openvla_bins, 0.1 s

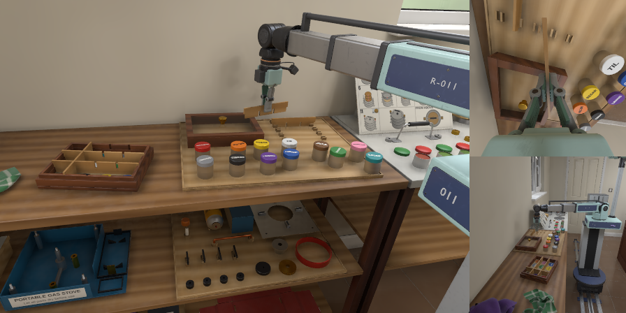R 107 -166 1062, -4 87 49, 46 45 -76, 4. Base. Camera 487, 4 -87 -49

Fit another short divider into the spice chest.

112 132 120 128 119 124 0 128 128 128
